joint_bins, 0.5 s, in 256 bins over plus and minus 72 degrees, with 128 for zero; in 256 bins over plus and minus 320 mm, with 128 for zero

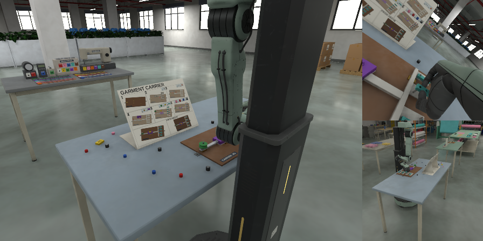R joints 88 4 110 42 -103 -68, 235 -387 889, 7 -1 -100, 99 -10 7, 2, tips 22 40 128, 24 68 131, 8 54 76, -13 52 67. Torso joints 691. Base. Camera -352 610 1387, 67 -62 -40, -68 -73 0

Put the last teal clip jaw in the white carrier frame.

128 127 126 127 132 126 0 128 128 128 128 128 128 128 128 128 128 128 128 128 128 128 128
